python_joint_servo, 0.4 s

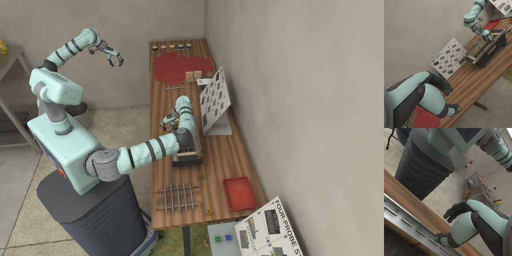R joints 83 43 -81 74 155 -90 -66, 478 -91 1040, 7 0 -100, -66 75 -4, 35, tips 13 16 104, 20 63 105, 5 63 105. L joints 71 85 -41 89 136 -93 12, 492 352 1270, 0 0 -100, -76 65 0, 28, tips 13 -19 105, 20 -60 106, 6 -60 105. Torso joints 342. Base. Camera -145 -825 2026, 52 47 -72, 67 -74 0
right.servo_j([1.456, 0.750, -1.418, 1.291, 2.700, -1.576, -1.153])
right.gripper.move(0.035)
right.move_thumb(0.013, 0.016, 0.104)
right.move_index(0.020, 0.063, 0.105)
right.move_middle(0.005, 0.063, 0.105)
left.servo_j([1.245, 1.492, -0.713, 1.557, 2.382, -1.614, 0.210])
left.gripper.move(0.028)
left.move_thumb(0.013, -0.019, 0.105)
left.move_index(0.020, -0.060, 0.106)
left.move_middle(0.006, -0.060, 0.105)
torso.move(0.342)
base.move(0.000, 0.000, 0.000)

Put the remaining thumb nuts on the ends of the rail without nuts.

right.servo_j([1.455, 0.719, -1.378, 1.222, 2.772, -1.703, -1.082])
right.gripper.move(0.040)
right.move_thumb(0.013, 0.013, 0.104)
right.move_index(0.020, 0.065, 0.105)
right.move_middle(0.005, 0.066, 0.105)
left.servo_j([1.247, 1.492, -0.713, 1.558, 2.383, -1.616, 0.212])
left.gripper.move(0.029)
